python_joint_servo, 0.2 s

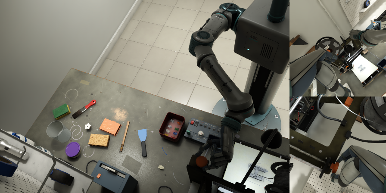R joints 109 -3 88 60 18 66 158, 726 129 1222, 85 -45 -26, 48 87 5, 15, tips 13 21 122, 15 71 123, 7 33 70, -8 28 65, -17 31 56. L joints 157 60 83 91 -19 -148 99, 399 301 1366, 0 0 -100, -99 -17 0, 93, tips 15 10 122, 21 -103 119, 4 -105 123, -13 -106 119, -28 -102 98. Torso joints 786. Camera 899 263 2063, -24 -46 -85, -66 72 -21
right.servo_j([1.907, -0.054, 1.528, 1.042, 0.307, 1.153, 2.760])
right.gripper.move(0.015)
right.move_thumb(0.013, 0.021, 0.122)
right.move_index(0.015, 0.071, 0.123)
right.move_middle(0.007, 0.033, 0.070)
right.move_ring(-0.008, 0.028, 0.065)
right.move_little(-0.017, 0.031, 0.056)
left.servo_j([2.743, 1.048, 1.456, 1.585, -0.337, -2.582, 1.722])
left.gripper.move(0.093)
left.move_thumb(0.015, 0.010, 0.122)
left.move_index(0.021, -0.103, 0.119)
left.move_middle(0.004, -0.105, 0.123)
left.move_ring(-0.013, -0.106, 0.119)
left.move_little(-0.028, -0.102, 0.098)
torso.move(0.786)

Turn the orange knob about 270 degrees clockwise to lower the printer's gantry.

right.servo_j([1.879, 0.036, 1.573, 1.130, 0.353, 1.040, 2.725])
right.gripper.move(0.024)
right.move_thumb(0.014, 0.014, 0.121)
right.move_index(0.015, 0.080, 0.123)
right.move_middle(0.007, 0.033, 0.076)
right.move_ring(-0.008, 0.029, 0.070)
right.move_little(-0.017, 0.030, 0.060)
left.servo_j([2.740, 1.043, 1.456, 1.584, -0.339, -2.579, 1.722])
